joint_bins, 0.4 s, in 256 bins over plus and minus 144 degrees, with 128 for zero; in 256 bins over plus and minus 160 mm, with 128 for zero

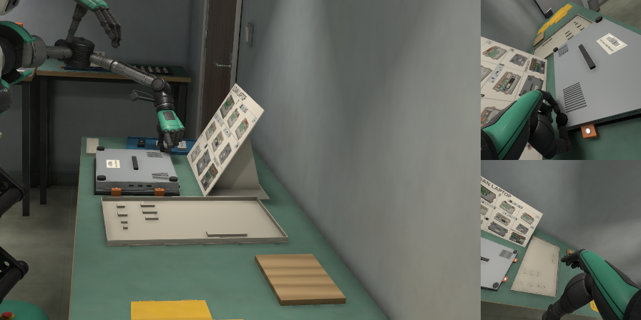R joints 8 136 40 107 121 -73 43, 438 -195 443, 0 0 -100, 100 0 0, 96, tips 15 -12 123, 21 106 124, 4 106 125, -13 107 122, -28 104 102. L joints 94 64 -99 85 117 -50 -51, 556 284 37, -1 1 -100, -51 86 2, 16, tips 17 -25 106, 18 -68 107, 7 -44 64, -10 -42 57, -22 -41 52. Torso joints 214. Base. Camera 895 -1898 658, -4 96 -27, 99 6 8

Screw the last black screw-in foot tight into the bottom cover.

128 128 128 128 128 128 128 255 128 128 128 128 128 128 128 128 128 128 128 128 128 128 128 135 132 119 141 97 137 181 42 128 128 128 128 128 128 128 128 133 128 129 131 127 128 131 128 128 128 128
